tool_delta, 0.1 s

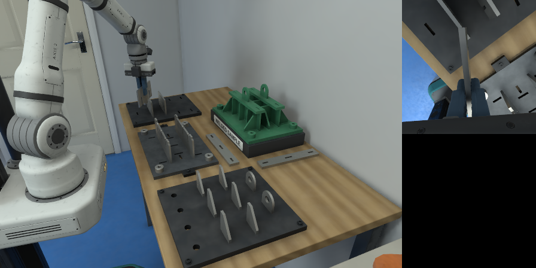R -249 390 1086, 0 100 1, 98 0 -22, 6. Base. Camera 527, -2 48 88, 100 3 0

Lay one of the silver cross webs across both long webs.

R460543491500500538494 B500500500
